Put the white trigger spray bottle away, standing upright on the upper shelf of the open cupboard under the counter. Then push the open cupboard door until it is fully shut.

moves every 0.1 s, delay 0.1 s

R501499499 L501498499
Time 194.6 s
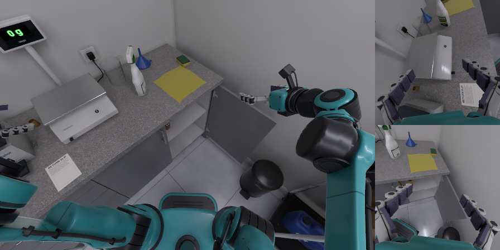C558 R562601349477558578595498530116e523562207 L350613330526564572583523449116e433554253

R501501499 L501500499
R501507499e500508500 L501506499e500508500
R501515499e500517500 L501515499e500517500
R501524498e500525500 L501524499e500525500
R501531499e500527500 L501530499e499527500
R501530499e500527500 L501529499e499527500
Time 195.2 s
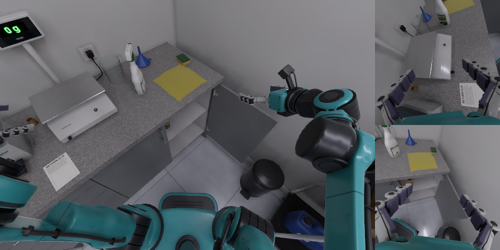C558 R562602349477558578595498530116e523563207 L350613330527564572583523449116e433555253

R502528499e500526500 L501527499e500527500
R502524499e500526500 L501524499e500526500
R502524498e500526500 L501524498e500526500
R501525498e500526500 L501524498e500526500
R501525498e500526499 L501524499e500526500
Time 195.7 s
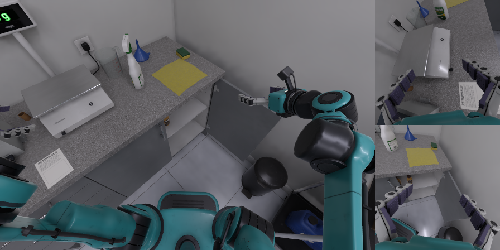C558 R562603349477558578595498530116e523563207 L350614330527564572583523449116e433555253

R501522499e500526500 L502521499e501526500
R501516499e500524500 L502515499e502524500
hold
L501501499
hold
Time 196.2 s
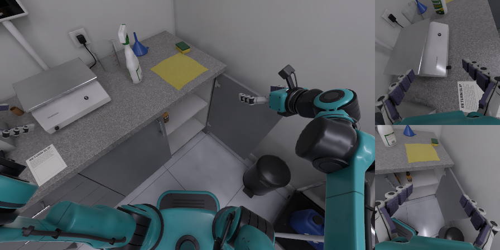C558 R562601349477558578595498530116e523562207 L350612330527564572583523449116e433554253

hold
hold
hold
R491499505501498501460
R480498511502495501500
R465497519503492501500
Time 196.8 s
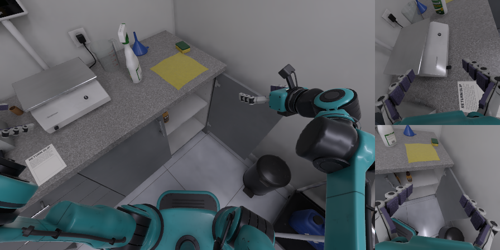C558 R560601350476558578595498531111e525561207 L350613330527564572583523449116e433554253

R454497524504490502500
R446497528505488502500
R442496530506488503500
R441496531506488503500
R440495531506488504500
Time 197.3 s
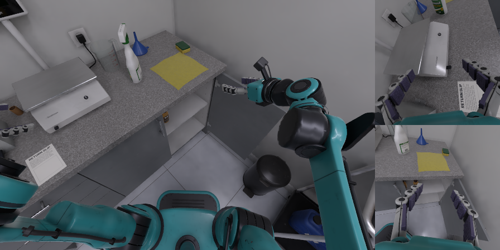C558 R540600361463552577589498545076e537558211 L350613330526564572583523449116e433554253

R439496530506489504500
R439496530506489504500
R439495530506490504500
R440495530506490505500
R440495530505491505500
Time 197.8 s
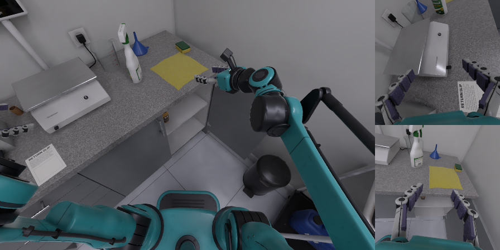C558 R513599375449544574581498558076e545553224 L350613330526564572583523449116e433554253

R440496530505491505500
R440496530505492505500
R440496530505492505500
R440496531505493505500
R441496531505493505500
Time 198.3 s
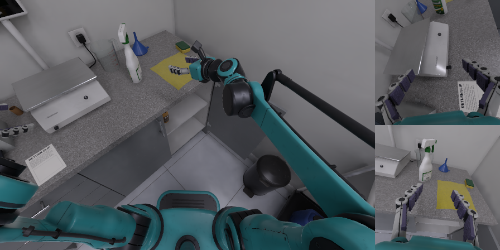C558 R487598388437535570574499567076e545551244 L350613330526564572583523449116e434554253

R441497531504494505500
R441498532504494505500
R441499533503495504500
R443501534503496504500
R446503534502497504500
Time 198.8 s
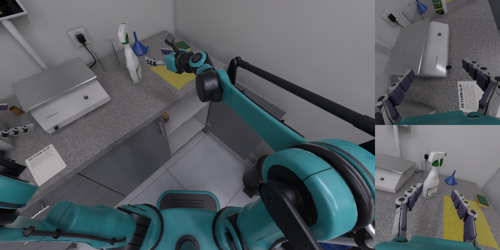C558 R462598402430527566568499573076e538554265 L350613330526564572583523449116e434554253

R450504533502497503500
R460505529
R471505524
R484504514
hold
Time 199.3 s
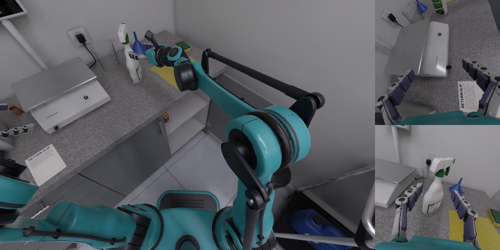C558 R443600415427524564566500575076e530560279 L350613330526564572583523449116e434554252

R499499501
hold
hold
hold
hold
hold
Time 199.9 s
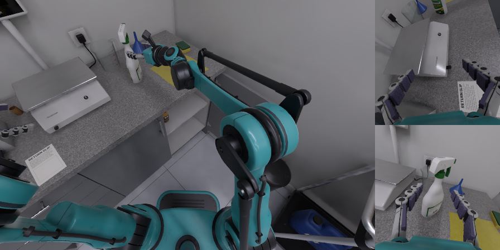C558 R442601416427524564566500575076e530560280 L350613330527564572583523449116e434554252

R503496498
hold
hold
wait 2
R493500506
R484502514
